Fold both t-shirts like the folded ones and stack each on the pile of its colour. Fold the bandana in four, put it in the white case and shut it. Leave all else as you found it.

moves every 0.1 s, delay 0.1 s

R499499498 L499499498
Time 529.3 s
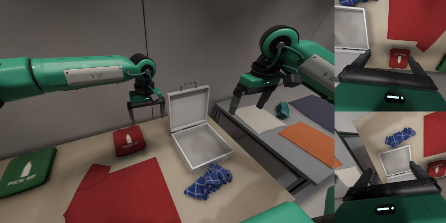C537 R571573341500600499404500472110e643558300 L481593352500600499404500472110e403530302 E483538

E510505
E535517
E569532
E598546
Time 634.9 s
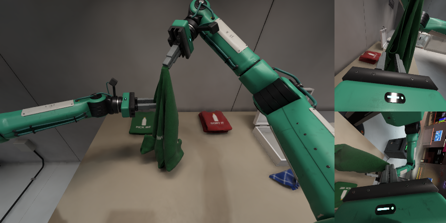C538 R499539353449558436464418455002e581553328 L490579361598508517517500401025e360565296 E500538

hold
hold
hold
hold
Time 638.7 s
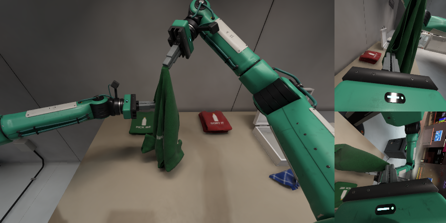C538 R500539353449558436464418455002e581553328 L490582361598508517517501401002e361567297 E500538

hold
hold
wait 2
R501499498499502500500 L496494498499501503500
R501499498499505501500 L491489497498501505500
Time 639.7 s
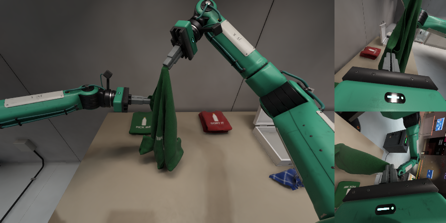C538 R500539353440557443459418461002e587555327 L483575360597520514515499401002e358554293 E500538

R502499499499514501500 L480475494499501511500e498463486
R501501499499513501500 L480475494500501511500e499465485
R501502499499513502500 L480474493500501511500
R502504499500513502500 L480474493500502510500
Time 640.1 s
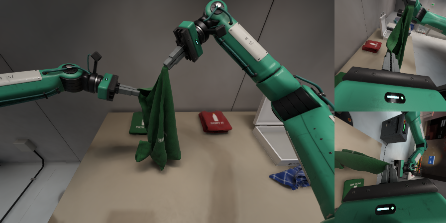C538 R500539353429555456453417471002e596557324 L473564358593535513513501401002e356538286 E500538

R502507499500513502500 L482473493501502510500
R501509499499514502500e522507491 L484473493501501510500e502488495
R501510498499514501500 L488472494500501510500e505476492
R502510498500515501500 L492473494500500510500e509471493
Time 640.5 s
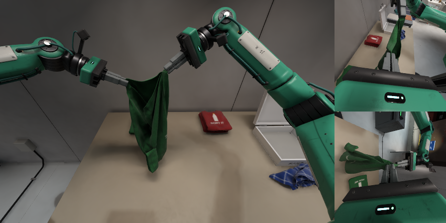C538 R500542353421553470450415482002e605561321 L465553356587548511511503401002e355530280 E500538

R501511498500515501500 L497472494501500509500e511473496
R500512499499515501500 L500474495500500508500e511479499
R497513499499514502500 L502474497500500507500e512479501
R495514499500514502500 L502475497500499506500e512481501
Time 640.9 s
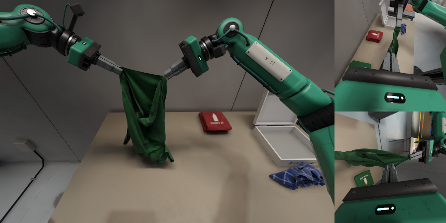C538 R499547353416552488448415494002e613563316 L463542355580559511511505401002e358519277 E500538

R494512499500513502500 L503478497500499505500e511483501
R495510498500512501500 L503481497501500504500e510487502
R496508498500509501500 L503486498501500503500e508490502
R498506499501506501500 L502490499
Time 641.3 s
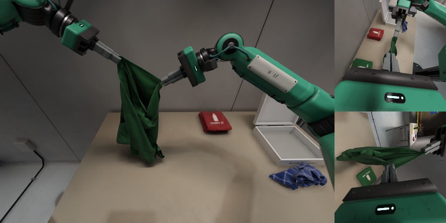C538 R496553353414550504450414503002e619564313 L464533354576564512511506401002e362512276 E500538

R499503499
R500500499500501500500 L501498499
R500499499
hold
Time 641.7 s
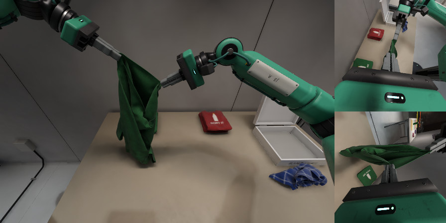C538 R496554353414550507450413505002e620564312 L465532354575565512511506401002e364510276 E500538

hold
hold
L500498498
R500500498
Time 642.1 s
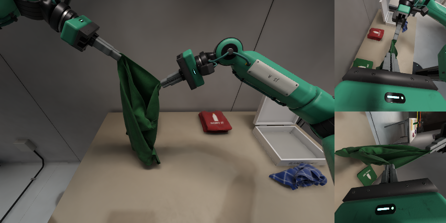C538 R496554353414550507450413505002e620564312 L465532354575565512511506401002e364510276 E500538

hold
L500499498
hold
hold
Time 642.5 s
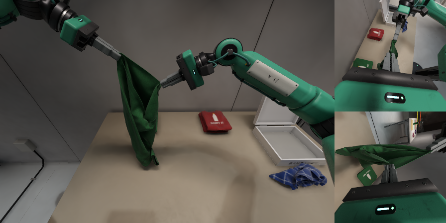C538 R496555353414550507450413505002e620564312 L465532354575565512511506401002e364510276 E500538

hold
hold
hold
hold
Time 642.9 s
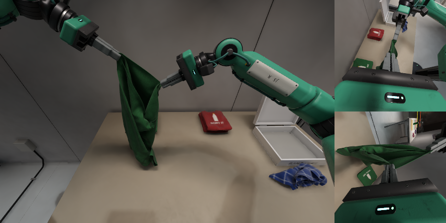C538 R496555353414550507450413505002e620564312 L465532354575565512511506401002e363510276 E500538

hold
hold
hold
hold
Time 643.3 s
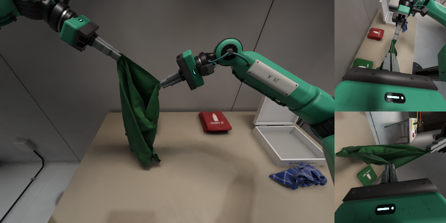C538 R496555353414550507450413505002e620564312 L465532354575565512511506401002e363510276 E500538

hold
hold
hold
hold
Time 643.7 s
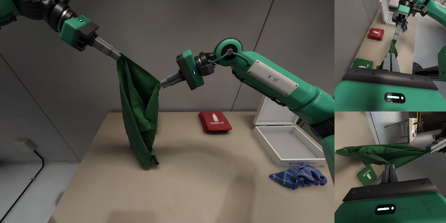C538 R496555353414550507450413505002e620564312 L465532354575565512511506401002e363510276 E500538

hold
hold
hold
hold
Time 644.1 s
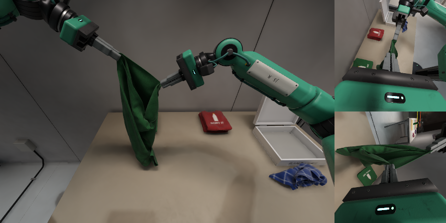C538 R496555353414550507450413505002e620564312 L465532354575565512511506401002e363510276 E500538

hold
hold
hold
hold
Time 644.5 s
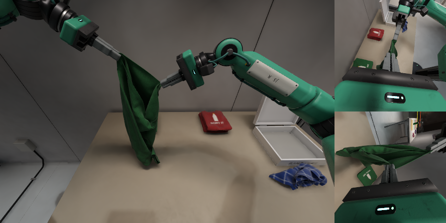C538 R496555353414550507450413505002e620564312 L465532354575565512511506401002e363510276 E500538

hold
hold
hold
hold
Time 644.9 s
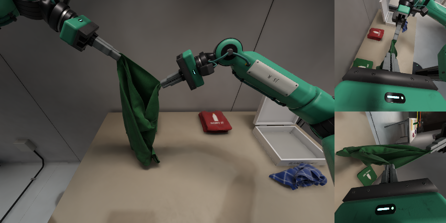C538 R496555353414550507450413505002e620564312 L465532354575565512511506401002e363510276 E500538

hold
hold
hold
hold
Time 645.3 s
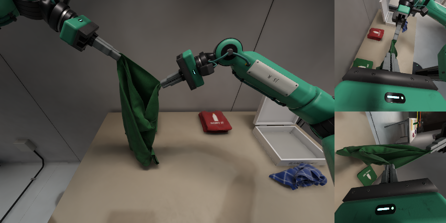C538 R496555353414550507450413505002e620564312 L465532354575565512511506401002e363510276 E500538

hold
hold
hold
hold
hold
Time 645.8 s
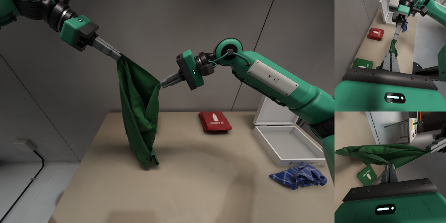C538 R496555353414550507450413505002e620564312 L465532354575565512511506401002e363510276 E500538

hold
hold
hold
hold
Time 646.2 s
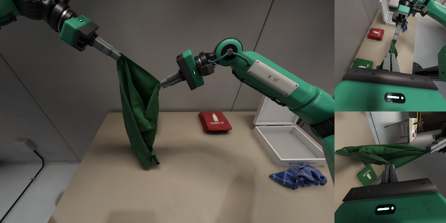C538 R496555353414550507450413505002e620564312 L465532354575565512511506401002e363510276 E500538

hold
hold
hold
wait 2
R494505499 L502498499
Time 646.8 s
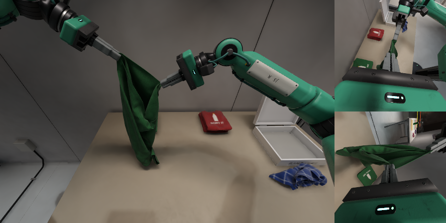C538 R496555353414550507450413505002e620564312 L465532354575565512511506401002e363510276 E500538

R487512499500500500510 L504497499
R483517500500500500509 L506497498
R484517500501501500532 L506497498
R494512498500502500500 L504497498501500500500
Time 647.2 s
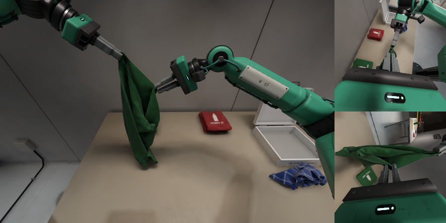C538 R490560354414550507450413505011e617566313 L466531354575565512511506401002e364510277 E500538

R506506496498503501531
R517507494495506504500
R522511492492510507504
R523514492489511509500
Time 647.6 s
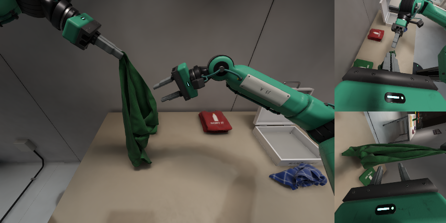C538 R493564352413547511454412512049e620568312 L467531354575564513511507401002e365509277 E500538

R521515491488511509500
R517515492488511508500
R513514491488510507500 L500499499
R509513492487510507500e516505484
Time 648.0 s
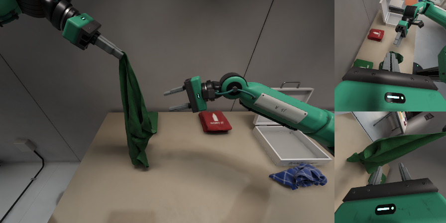C538 R501571349410539519469411534049e631574302 L467531354575564513511507401002e364509277 E500538

R507513492487509507500e513504486
R507513492487509507500
R507513492487509507500
R506512492487509507500
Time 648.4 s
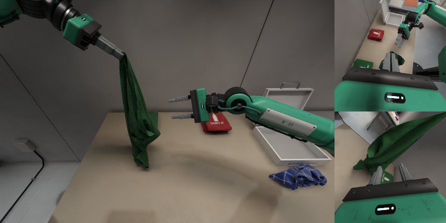C538 R504577346409533525485417554049e637577295 L467531354575564513511507401002e364509277 E500538

R505513492486508507500
R504512492486508508500
R504512493486508508500
R504512493486508508500
